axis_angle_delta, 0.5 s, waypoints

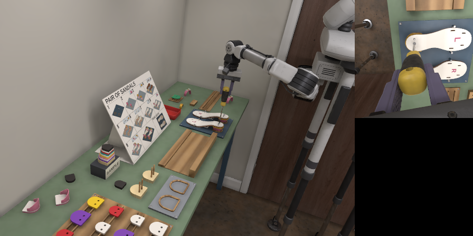R 601 153 228, 0 -1 -100, 98 19 0, 31. Base. Camera 373 1486 761, 29 -83 -47, -92 -38 11

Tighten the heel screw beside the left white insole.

position: 0.0 0.0 -0.7; rotation: 0.01 -0.02 -1.00 23.6; gripper: 2.2
base: 0.0 0.0 0.0
